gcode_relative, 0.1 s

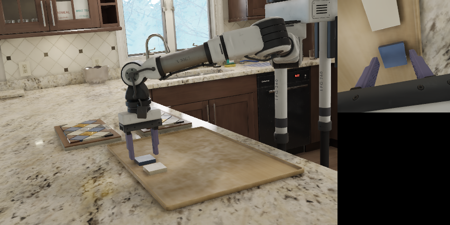R 826 30 33, 0 0 -100, 100 -9 0, 60. Base. Camera 1201 925 348, -45 -87 -21, -88 48 -9

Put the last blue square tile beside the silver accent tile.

G91 G1 X-0.3 Y-0.1 Z-2.0
